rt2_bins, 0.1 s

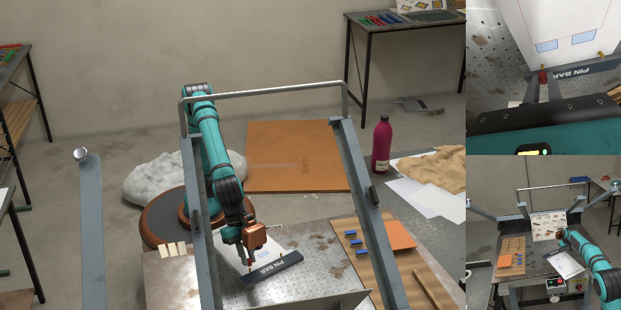R 844 -400 47, 42 -7 -90, 16 99 0, 16. Base. Camera 1736 -1172 1090, -67 55 -49, 66 75 -6

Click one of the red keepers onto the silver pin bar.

0 128 128 126 128 128 128 255 128 128 128
